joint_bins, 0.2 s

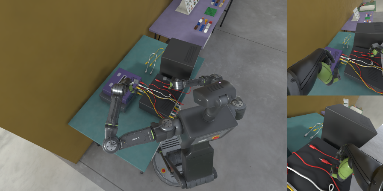R joints 68 14 -84 105 30 -104 124, 482 10 179, 17 23 -96, 80 -59 0, 11, tips 17 29 106, 17 65 108, 6 43 74, -10 40 66, -21 39 59. L joints 78 95 -50 119 107 -71 36, 381 338 418, -1 -42 -91, -100 1 0, 11, tips 18 -29 106, 17 -65 108, 6 -43 74, -10 -40 66, -21 -39 60. Torso joints 454. Base. Camera -252 436 1391, 49 -13 -86, -26 -96 0

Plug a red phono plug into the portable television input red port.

120 119 123 113 120 132 132 29 128 128 128 128 128 128 128 128 128 128 128 128 128 128 128 128 128 128 128 128 128 128 28 128 128 128 128 128 128 128 128 128 128 128 128 128 128 128 128 128 128 128
